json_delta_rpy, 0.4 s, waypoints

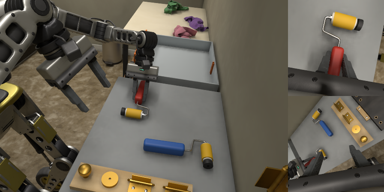R 417 -122 1079, 47 12 -88, -36 -88 -31, 69. L 475 155 879, 1 -39 -92, -100 -1 -1, 28. Base. Camera 587 -510 1395, -11 79 -60, 98 19 7

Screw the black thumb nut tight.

{"right": {"position": {"x": 0.2, "y": 0.0, "z": 0.0}}, "left": {"position": {"x": 0.1, "y": 0.3, "z": -0.9}, "rotation": {"roll": 0.0, "pitch": 0.1, "yaw": 0.0}, "grip": 0.49}, "base": {"forward": -0.1, "left": 0.0, "turn_left": 0.0}}
